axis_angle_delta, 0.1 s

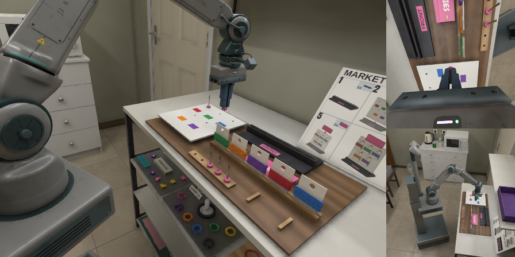R 563 -215 146, 0 1 -100, -91 41 0, 4. Base. Camera -79 -477 409, 76 45 -47, 53 -85 5

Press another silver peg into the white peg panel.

position: 5.2 0.5 -0.1; rotation: -0.10 -0.98 -0.18 0.4; gripper: 0.0
base: 0.0 0.0 0.0
